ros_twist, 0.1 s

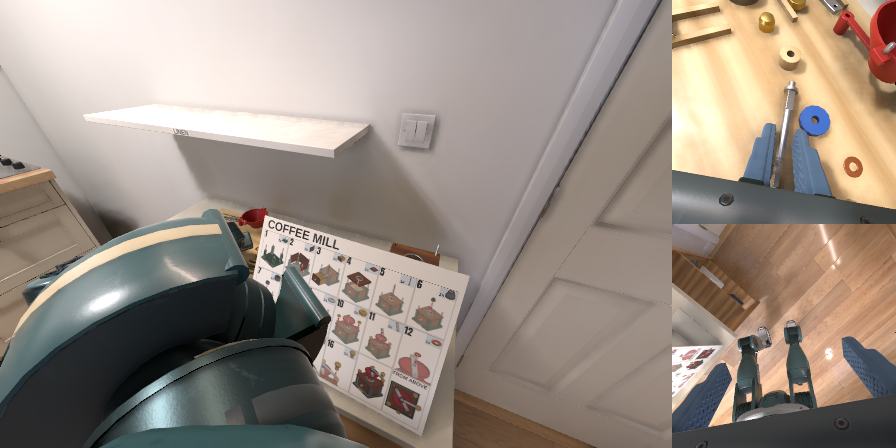R 391 -143 418, 0 0 -100, 0 -100 0, 110. L 129 780 25, 5 67 -74, 100 -7 1, 18. Base. Head 57 34. Camera 77 74 558, 45 69 -56, 84 -54 0

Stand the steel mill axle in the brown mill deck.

right_twist: {linear: {x: 0.000, y: 0.000, z: 0.000}, angular: {x: 0.00, y: 0.00, z: 0.00}}
right_gripper: {position: 0.110}
left_twist: {linear: {x: 0.000, y: 0.000, z: 0.000}, angular: {x: 0.00, y: 0.00, z: 0.00}}
left_gripper: {position: 0.000}
cmd_vel: {linear: {x: 0.000, y: 0.000}, angular: {z: 0.00}}
head: {pan: 0.00, tilt: 0.00}
